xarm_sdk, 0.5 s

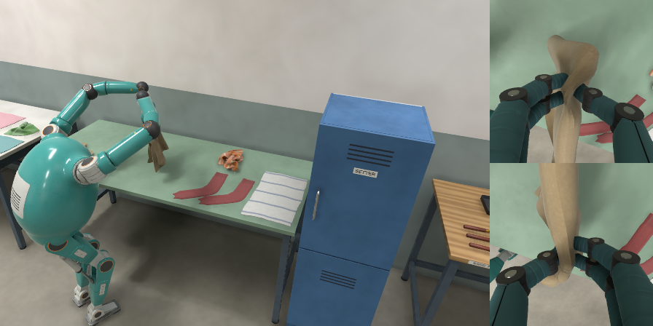R 527 -38 1094, 15 -8 -99, 84 -51 17, 2, tips 0 -13 145, 12 7 146, -12 6 147. L 612 110 1090, 14 -8 -99, 85 -50 16, 3, tips 0 9 144, 12 -10 147, -12 -12 145. Base. Camera -469 -1712 2030, 63 59 -51, 70 -71 5
right.set_servo_cartesian([527.3, -37.6, 1094.3, 170.2, -0.8, 58.8])
right.set_gripper_position(15)
right.move_thumb(0.0, -12.8, 145.3)
right.move_index(11.5, 7.0, 145.9)
right.move_middle(-11.5, 6.1, 147.4)
left.set_servo_cartesian([612.4, 110.2, 1089.9, 170.6, -0.1, 59.4])
left.set_gripper_position(23)
left.move_thumb(0.0, 9.0, 144.3)
left.move_index(11.5, -10.4, 146.6)
left.move_middle(-11.5, -12.4, 145.4)
base.move(0.0, 0.0, 0.0)

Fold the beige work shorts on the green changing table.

right.set_servo_cartesian([558.9, -61.3, 1097.7, 166.1, -0.6, 72.4])
right.set_gripper_position(0)
right.move_thumb(0.0, 16.5, 127.9)
right.move_index(11.5, -13.6, 134.6)
right.move_middle(-11.5, -18.8, 133.6)
left.set_servo_cartesian([609.1, 105.3, 1092.6, 166.7, -0.2, 72.6])
left.set_gripper_position(0)
left.move_thumb(0.0, -17.6, 127.4)
left.move_index(11.5, 12.4, 134.7)
left.move_middle(-11.5, 6.9, 136.0)
base.move(0.0, 0.1, 0.0)
